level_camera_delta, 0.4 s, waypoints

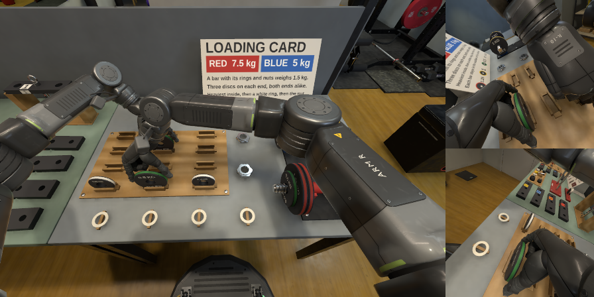R -208 457 253, 15 96 -24, -99 15 -3, 69, tips 15 -12 123, 15 101 125, 7 43 74, -10 40 66, -22 39 60. L -211 457 393, 1 97 -25, -100 0 -3, 71, tips 15 12 123, 15 -105 124, 7 -44 74, -10 -40 66, -21 -39 60. Base. Head -2 47. Camera 1322, 0 79 61, 100 0 0

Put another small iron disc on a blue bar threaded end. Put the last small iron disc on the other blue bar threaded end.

R501507498500500500478t500519503i500489502m500500499r500500499l501500499 L500507498500500500475t500488503i500514503m500500500r500500499l500500499 B500500500
